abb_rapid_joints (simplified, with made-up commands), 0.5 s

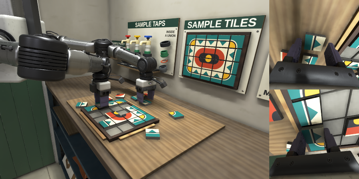R joints 90 38 -103 119 84 -79 47, 429 -131 53, 0 0 -100, 57 -82 0, 47. L joints 87 -7 -102 42 97 -80 -5, 643 -62 45, 0 -1 -100, -81 -59 1, 60. Torso joints 243. Base. Camera 556 -833 352, 4 95 -32, 100 -3 2
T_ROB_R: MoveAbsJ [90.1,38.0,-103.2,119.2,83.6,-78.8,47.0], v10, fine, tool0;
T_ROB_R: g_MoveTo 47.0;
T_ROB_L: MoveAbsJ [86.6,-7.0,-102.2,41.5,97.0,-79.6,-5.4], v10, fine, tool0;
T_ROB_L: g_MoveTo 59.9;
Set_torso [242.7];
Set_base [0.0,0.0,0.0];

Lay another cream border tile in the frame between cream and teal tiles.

T_ROB_R: MoveAbsJ [88.8,37.7,-103.7,118.7,82.6,-78.2,47.0], v30, fine, tool0;
T_ROB_R: g_MoveTo 57.0;
T_ROB_L: MoveAbsJ [85.5,-7.7,-102.6,40.4,96.0,-78.9,-5.6], v30, fine, tool0;
T_ROB_L: g_MoveTo 38.9;
Set_base [0.1,0.0,0.0];
